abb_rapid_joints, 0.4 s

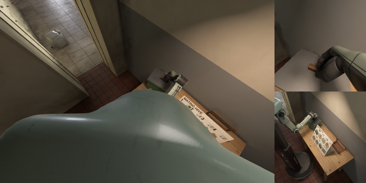R joints 26 10 102 22 -81 6, 605 -129 207, 5 40 -92, 93 -35 -10, 13, tips 20 41 149, 31 72 150, 8 73 150, -13 51 68. Torso joints 809. Base. Camera 88 15 966, 39 10 -91, 25 -97 0
MoveAbsJ [26.3,9.7,102.4,21.5,-80.8,5.6], vmax, fine, tool0;
g_MoveTo 13.1;
Set_thumb [19.6,40.5,148.7];
Set_index [30.9,72.5,149.6];
Set_middle [8.4,73.0,149.6];
Set_ring [-13.4,51.2,67.6];
Set_torso [809.1];
Set_base [0.0,0.0,0.0];

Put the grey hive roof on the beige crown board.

MoveAbsJ [25.4,9.4,102.5,20.8,-80.4,6.1], vmax, fine, tool0;
g_MoveTo 0.3;
Set_thumb [21.6,54.8,144.5];
Set_index [29.6,65.6,147.7];
Set_middle [7.8,66.6,146.7];
Set_ring [-13.3,50.5,68.0];
